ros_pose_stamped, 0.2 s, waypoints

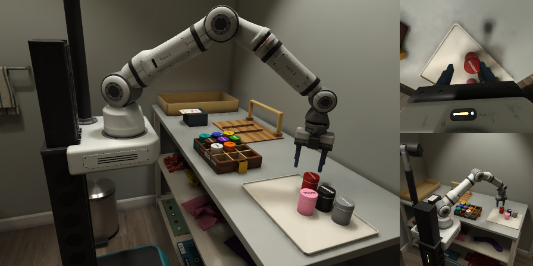R 604 -360 98, 0 0 -100, 72 -70 0, 62. Base. Camera -27 -955 497, 35 87 -36, 93 -36 4
pose: {position: {x: 0.6039, y: -0.3596, z: 0.0979}, orientation: {x: -0.921, y: -0.389, z: 0.002, w: 0.001}}
gripper: {position: 0.0625}
base: {forward: 0.0000, left: 0.0000, turn_left: 0.000}

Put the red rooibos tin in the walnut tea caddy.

pose: {position: {x: 0.6033, y: -0.3592, z: 0.0936}, orientation: {x: -0.921, y: -0.389, z: 0.001, w: 0.000}}
gripper: {position: 0.0648}
